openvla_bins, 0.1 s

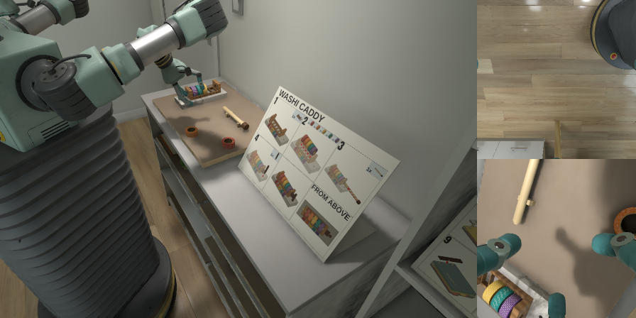R -174 -243 1079, 47 54 70, -80 59 9, 72, tips 0 -44 147, 38 22 146, -38 22 146. L -821 -442 1073, 0 78 63, 87 31 -38, 142, tips 0 82 147, 71 -41 147, -71 -41 147. Base. Camera 650, 0 -77 -63

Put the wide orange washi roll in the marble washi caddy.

127 144 128 126 127 135 128 128 128 128 128 128 128 128 128 128 128 128 128 128 128 128 255 128 128 128 128 128 128 128 128 128 128 128 128
